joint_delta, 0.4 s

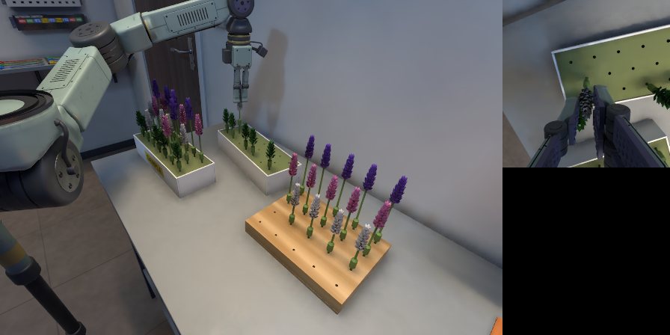R joints -62 108 79 79 74 104 -2, 753 195 197, 0 0 -100, -32 -95 0, 14. Torso joints 613. Base. Camera 297 -447 461, 51 64 -56, 79 -61 2

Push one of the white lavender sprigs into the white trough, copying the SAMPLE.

R497493504509504493496497
